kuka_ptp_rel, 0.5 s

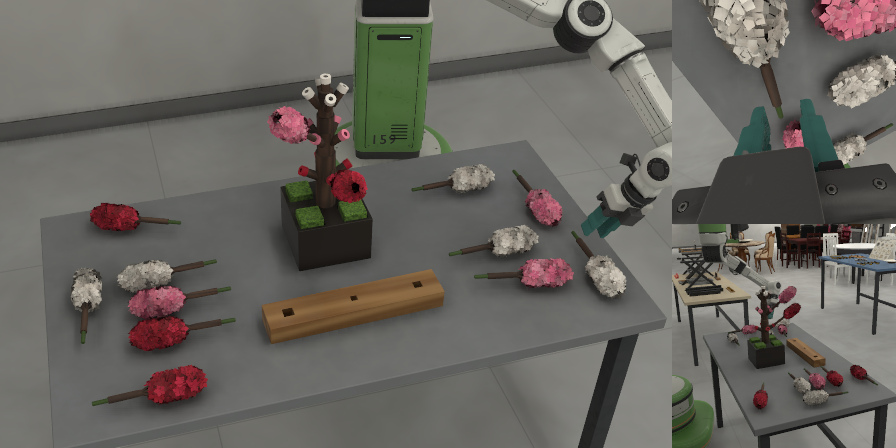R joints -77 74 125 42 -118 -80 28, 640 384 787, -22 -40 -89, 24 -91 35, 32. Torso joints 478. Base. Camera 2104 -192 2005, -77 2 -63, 2 100 1

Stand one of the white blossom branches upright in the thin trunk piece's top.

PTP_REL {A1 0.24, A2 -0.59, A3 -0.05, A4 -0.57, A5 0.20, A6 0.23, A7 0.16}
